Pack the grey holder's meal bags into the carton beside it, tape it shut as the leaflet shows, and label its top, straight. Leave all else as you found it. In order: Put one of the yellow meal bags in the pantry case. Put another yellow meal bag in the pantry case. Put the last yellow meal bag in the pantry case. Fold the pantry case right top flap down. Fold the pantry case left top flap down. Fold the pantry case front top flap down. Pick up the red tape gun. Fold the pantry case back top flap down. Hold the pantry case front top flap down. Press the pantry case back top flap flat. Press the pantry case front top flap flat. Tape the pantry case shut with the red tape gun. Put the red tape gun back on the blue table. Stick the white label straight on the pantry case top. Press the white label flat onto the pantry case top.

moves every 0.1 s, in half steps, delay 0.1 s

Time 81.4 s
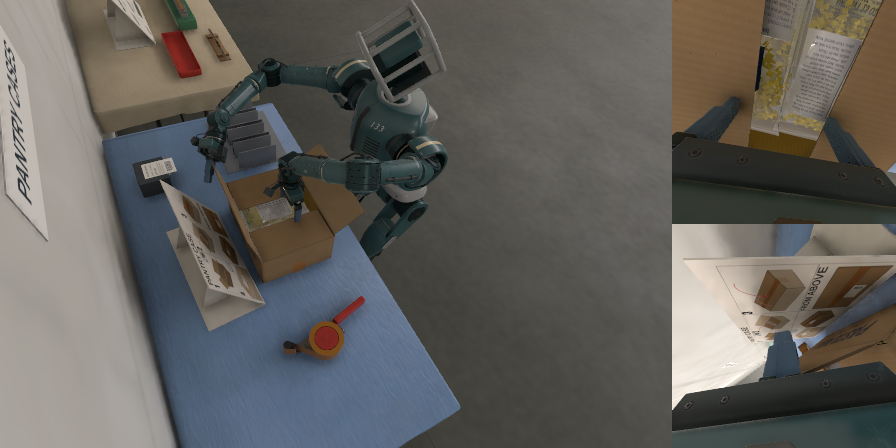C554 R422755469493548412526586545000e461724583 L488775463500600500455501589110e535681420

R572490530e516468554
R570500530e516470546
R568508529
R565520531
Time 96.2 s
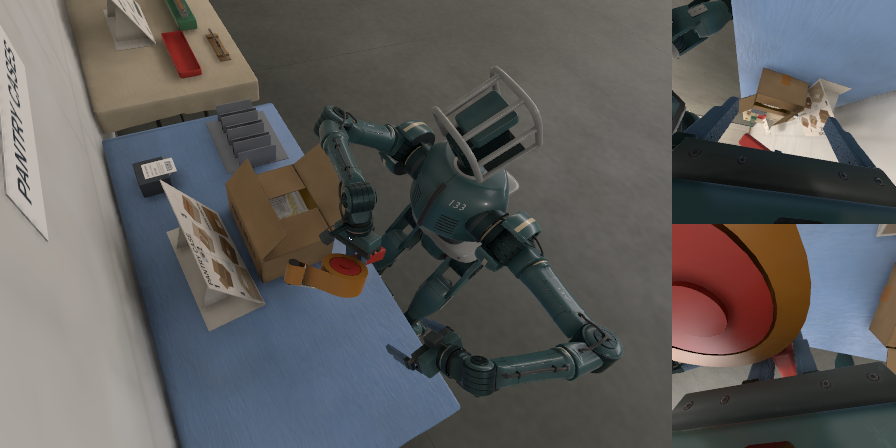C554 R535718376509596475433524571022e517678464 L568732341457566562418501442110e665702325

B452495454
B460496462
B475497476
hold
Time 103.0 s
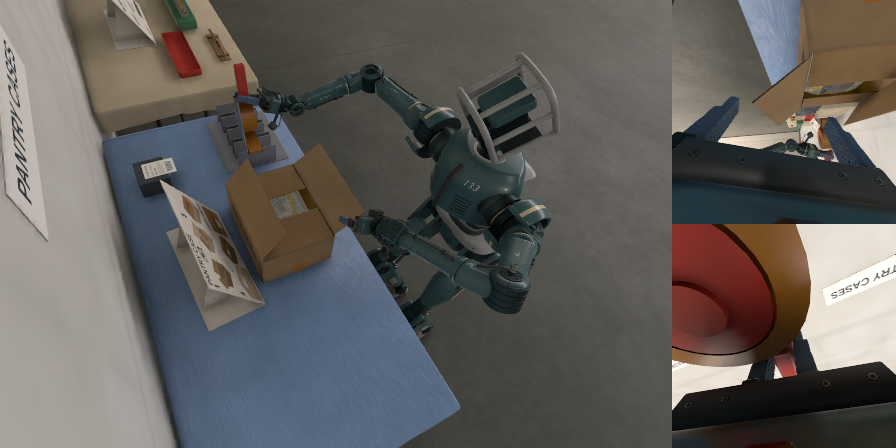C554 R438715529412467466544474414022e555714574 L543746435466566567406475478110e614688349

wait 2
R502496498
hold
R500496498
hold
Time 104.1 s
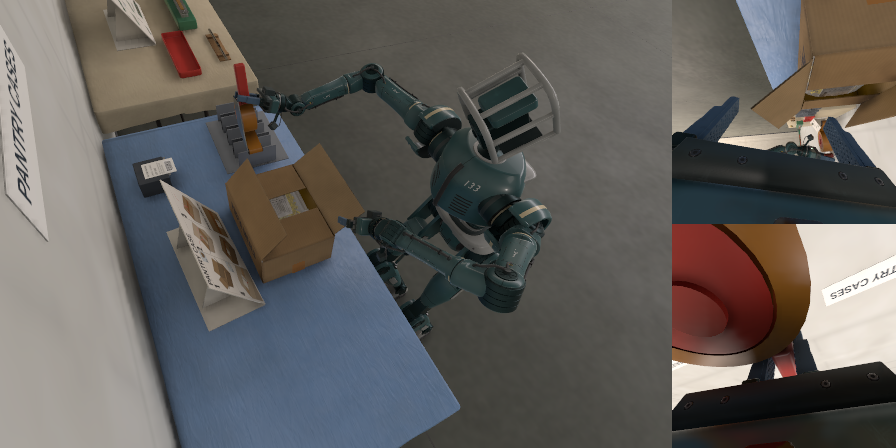C554 R438715528412467465544474414022e555714574 L542752438467566567406475478110e612689350

L473564556
L473558558
L471550554
L469514533502498498500
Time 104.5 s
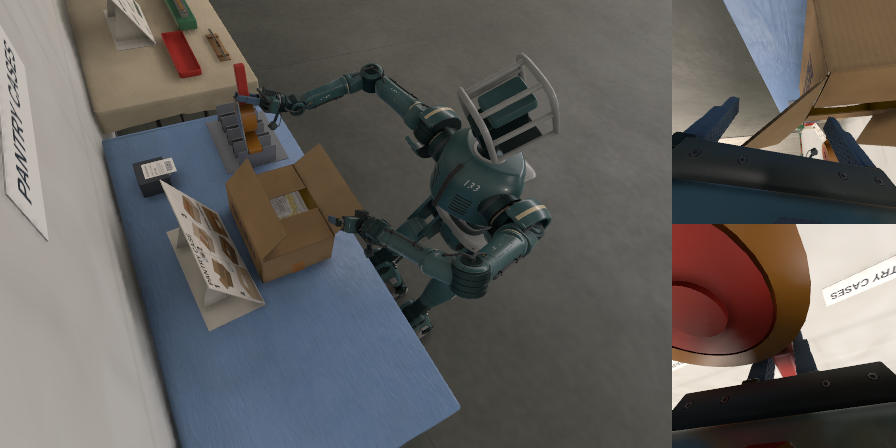C554 R438715528412467465544474414022e555714574 L535766450467566567406475478110e598695360

L468476506503494496500
L462452487503492494500e502492500
L455448477503494494500e505494497
L446448473503496496500e503504494
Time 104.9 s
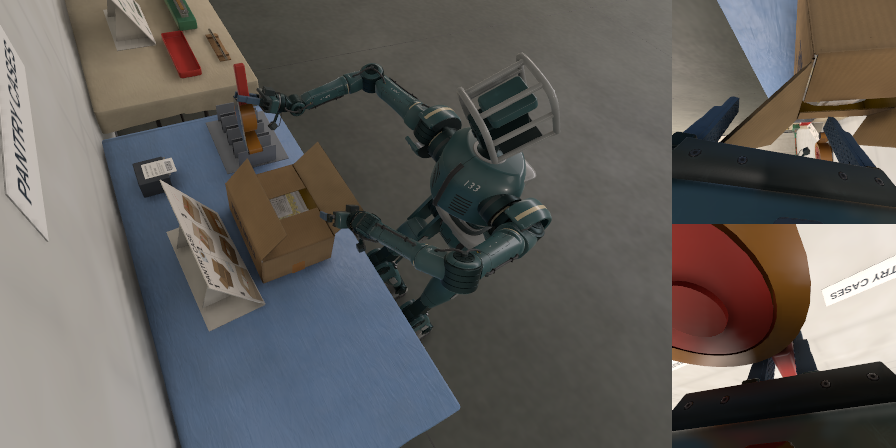C554 R438715528412467465544474414022e555714574 L528761451466566567406479474110e594697364

L439454470
L434462471497502504500
L432466475497506507500
L428466480496508509500
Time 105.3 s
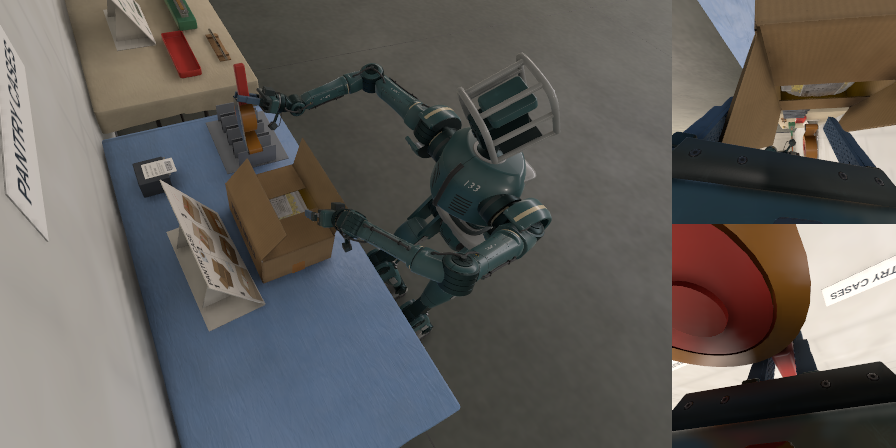C554 R438715528412467465544474414022e555714574 L515752444467566567406478475110e593699364

L428468482494510511500
L425478479493512515500
R500504498 L423494475493512517500
R503530493 L434518473497506507500
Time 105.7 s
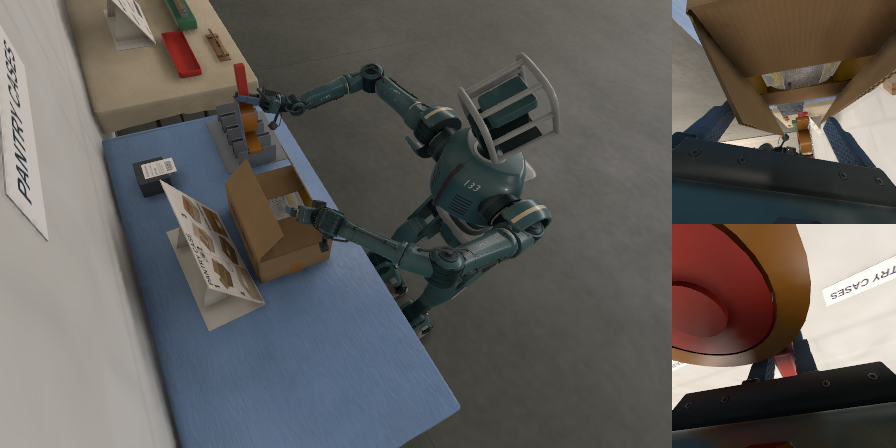C554 R438715528412467466544474414022e555714574 L500747440467566567406469484110e587705371

R505558487 L448536474501494496500
R505574483 L468548476507484487500
R505572483 L487552481510478481500
R506572481 L494568478509472475500
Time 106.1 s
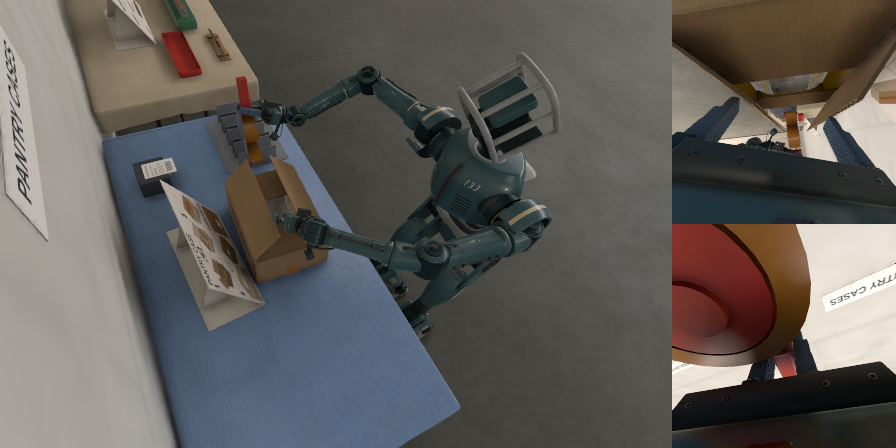C554 R440727526412466465544474414022e552716572 L491751436467565569406474480109e582713381

R501570482 L491580472509470473500
R500556480 L489580471509470473500
R504536480 L494572477506474477500
R506518481 L497568485504476480500
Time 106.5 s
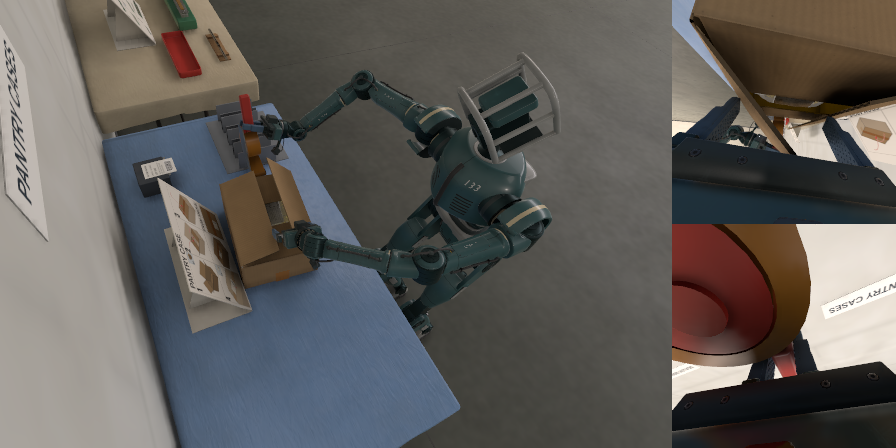C554 R442740522412467465544474414022e548718567 L492763433468564570407494463108e582719380

R506510479 L496566487501480484500
R505504476 L494552489498486491500
R505502476 L494540491
R503502484
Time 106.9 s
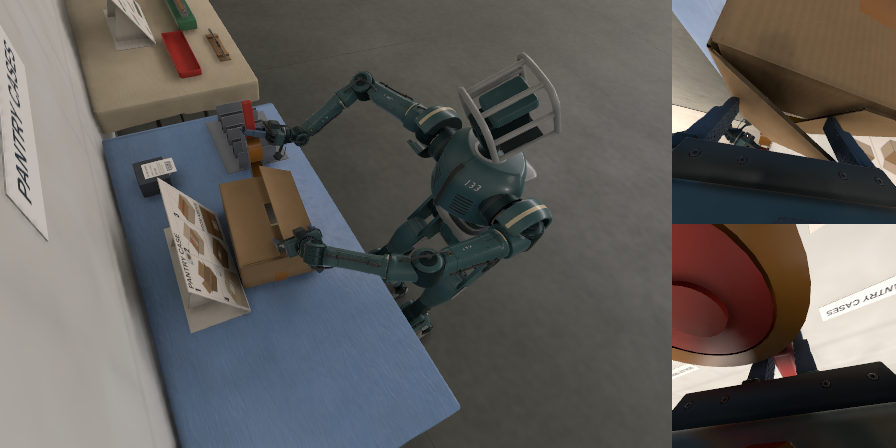C554 R444742518412467466544474414022e547719567 L492769432468564570411506454109e582723380

hold
hold
hold
hold
hold
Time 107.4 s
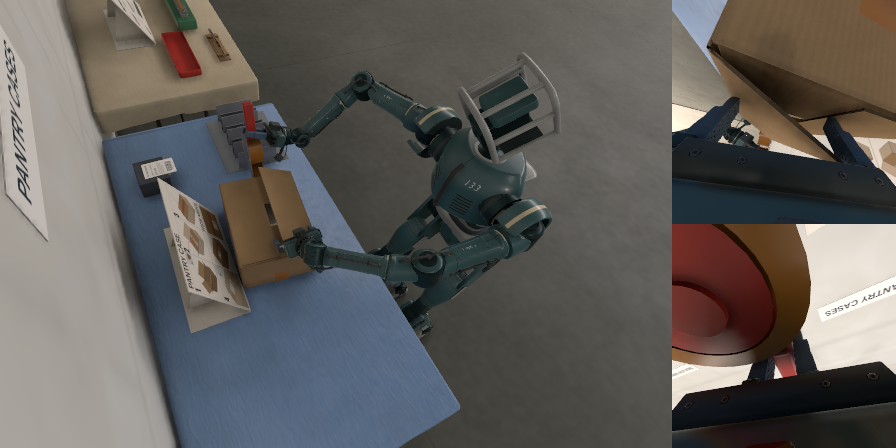C554 R444742517412467465544474414022e547719567 L492769432468564570411506454109e582723380

R492502498
R492504498
hold
hold
R494500499500502500500 L495528493
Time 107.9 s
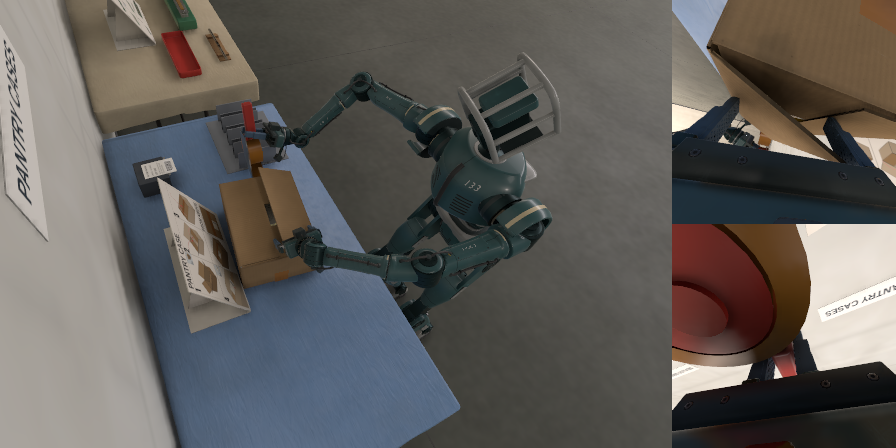C554 R444742517412467465544474414022e547719566 L492769432468564570412506454109e582723380

R487492506500508500500 L499516496488502508500
R481484515500512500500 L502504498488508512500
R480478519500514500500 L506494501488512512500
R481478517500516500500 L510486502490514512500
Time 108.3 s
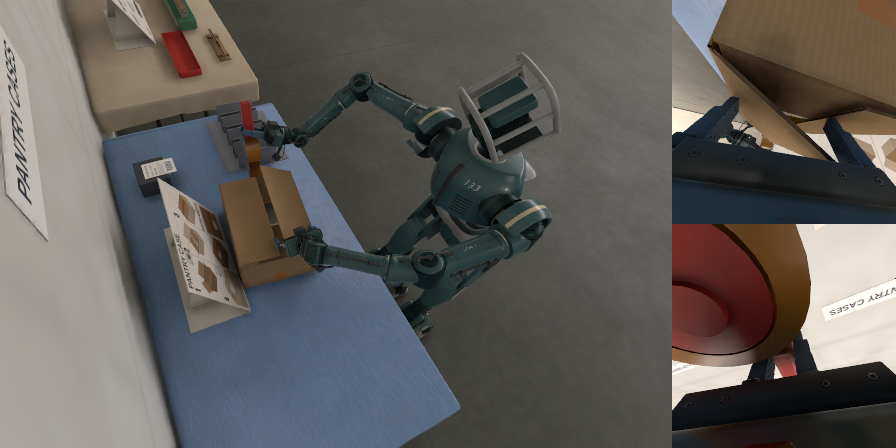C554 R442741518411467470539474412022e546719566 L493768432468564569410503456110e583722379

R488486510 L511480504491514513500
L513472509494514511500
L511458506494516511500
R500498500 L506444503493520513500e498468502
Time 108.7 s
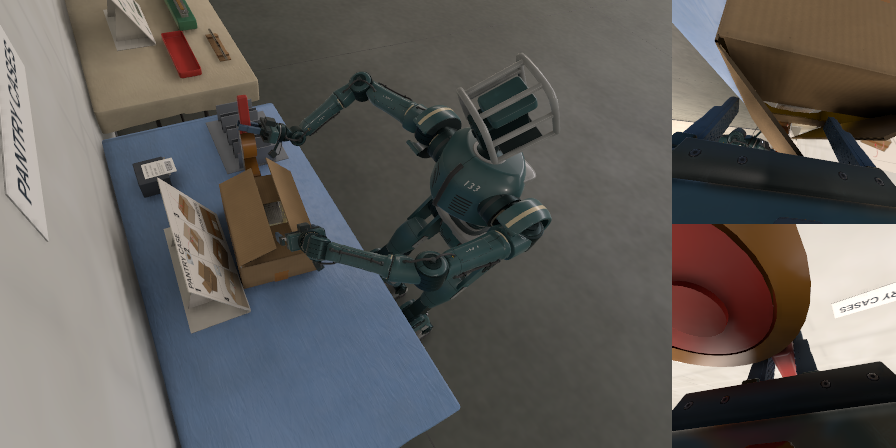C554 R439738520409467476533474409022e546719566 L495763433469566569407493465110e584719376

L503436496493522515500e497466506
L501434494495522515500e498466508
L501432494495522515500e496470511
L501436496493520513500
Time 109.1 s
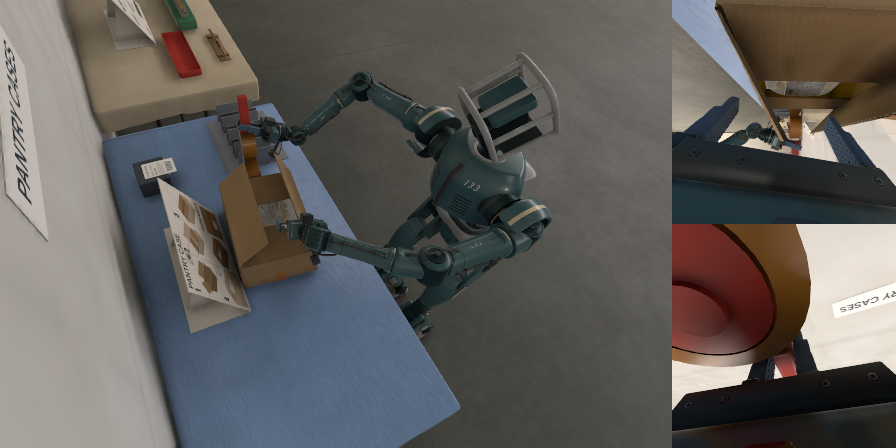C554 R439738520409467476533474409022e546719566 L495750432472566570404481480110e584712377

L502460498496512509500
hold
L500500498
hold
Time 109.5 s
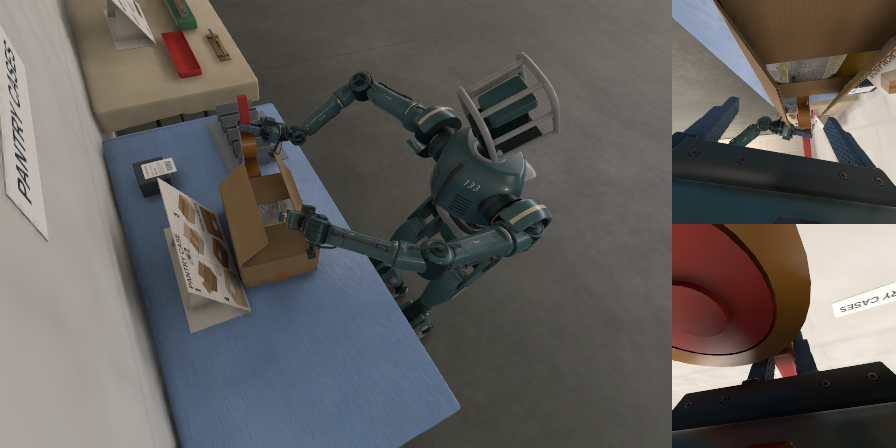C554 R439738521409467476533474409022e546719566 L496741432475566571404474490110e583709378

hold
hold
R502496500
R504494501 L500500498
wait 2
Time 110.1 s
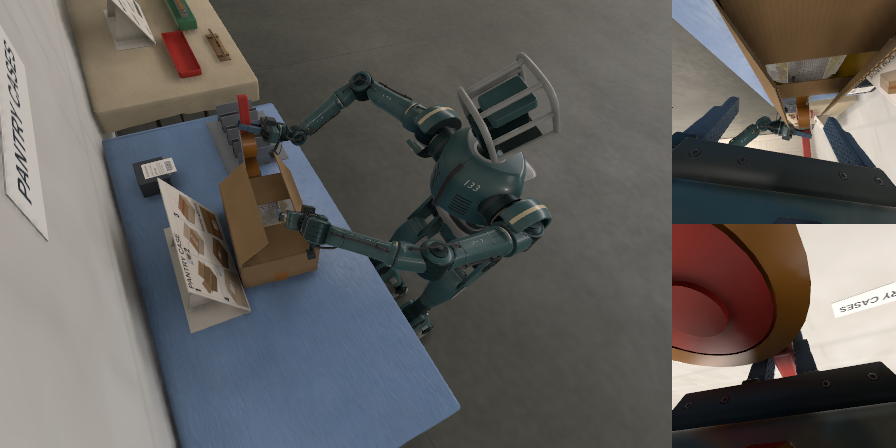C554 R439738521409467476533474409022e546718566 L496742432475566571404474489110e583709378

hold
R502498498
R503498494 L505500497 B502500499
R504498491 L511500494500498500500 B505500496
R507498485500498500500 L516500489 B507500493
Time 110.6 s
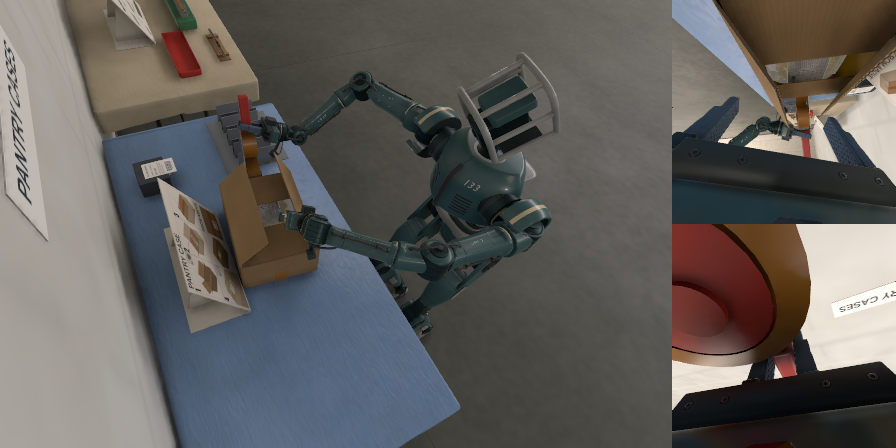C554 R440738520409467476533474409022e547718566 L496741432475566571404474489110e583709378

R510498479500496500500 L521500488500496500500 B509499490
R512498478500494500500 L527498487500496500500 B512499489
R513498474502494500500 L531500485500496500500 B514499487
R513500470502494500500 L531502481500494500500 B514499486
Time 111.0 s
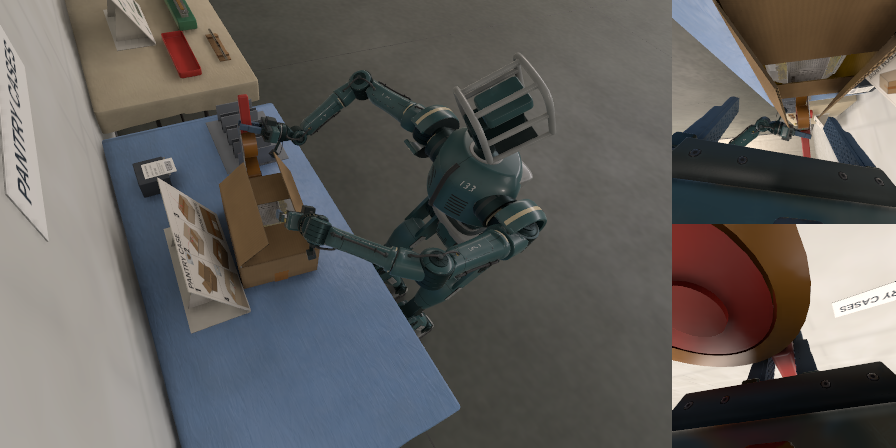C554 R440738520409467477533474409022e546718567 L496741432474566571404474489110e581708370

R515498470500494500500e498494500 L533500481500494500500 B515499485
R516496472500494500500e496494497 L535496483500494500500 B515499485
R512496471500494502500 L533500482 B514500486
R511498473500494502500 L530500483500496498500 B513500487
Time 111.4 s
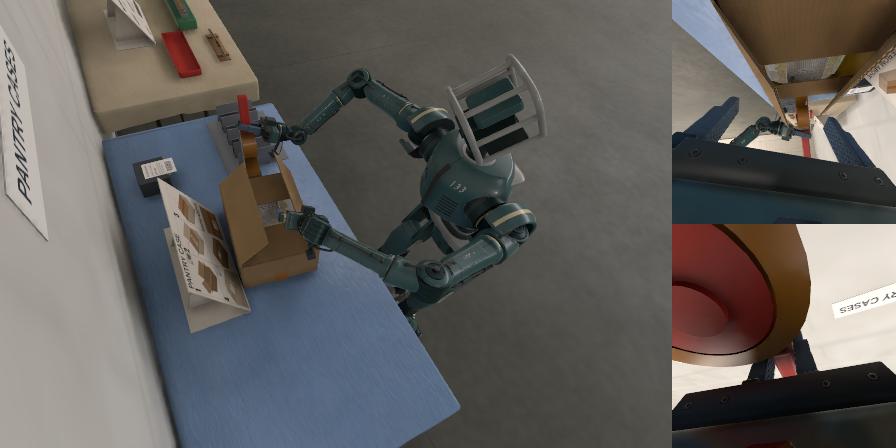C554 R439738520409467476533474409022e544718569 L495741432474566570404474489110e577706360

R513498475500496500500 L528498487500496500500e523484474 B512499489
R510498481500496500500 L521498488500496500500e518486480 B510499491
R507498487 L515500491 B507499493
R505496490 L510500495500498500500 B504500495
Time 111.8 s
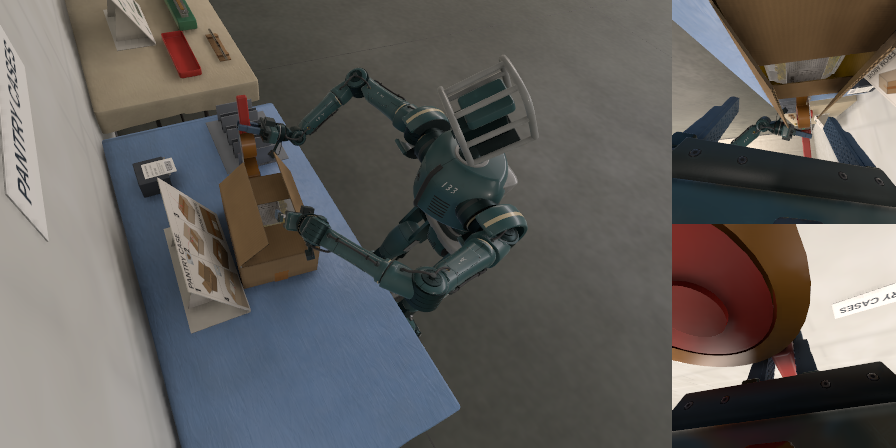C554 R439738520409467476533474409022e543718570 L495742431475566570404474490110e574703355

L506500498
hold
hold
hold
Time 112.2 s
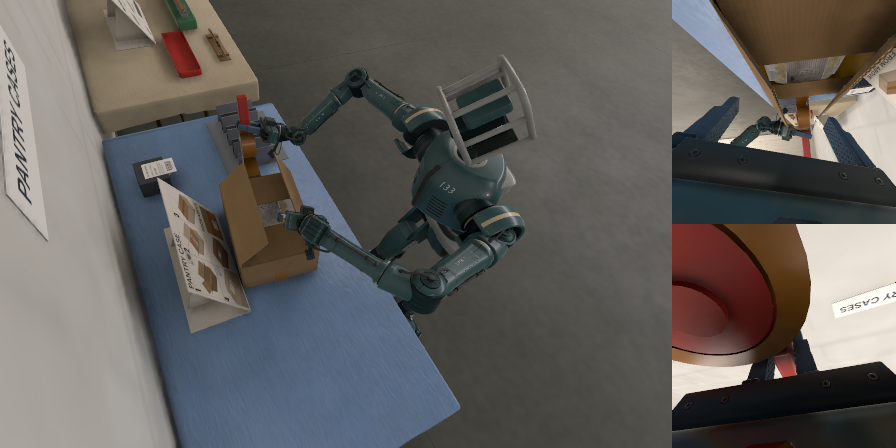C554 R439738520409467477533474409022e543718570 L495742431474566570404474489110e573703353

L475504492498506506500
L447512484497510510500
L439524483497512512500
L445532486497510512500
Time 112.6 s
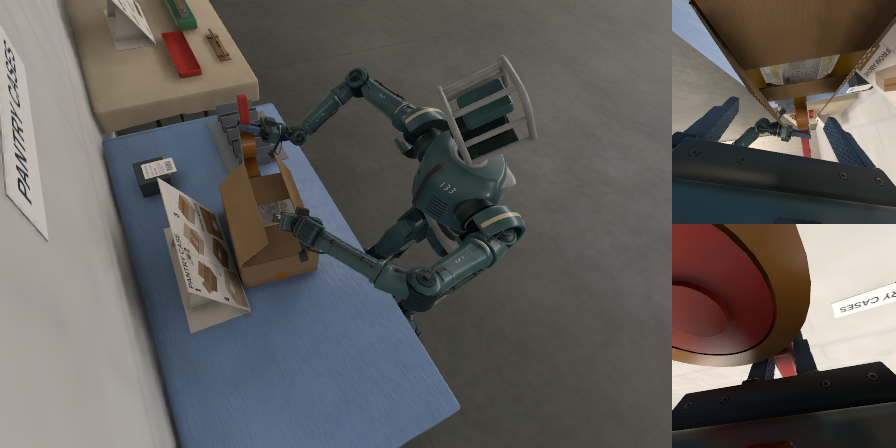C554 R439738520409467477533474409022e543718570 L490742430475566571405471493110e570706356

L457540487500500502500
L465548485503490492500
L479550486505484484500
R500500498 L491550485506478478500e496518504
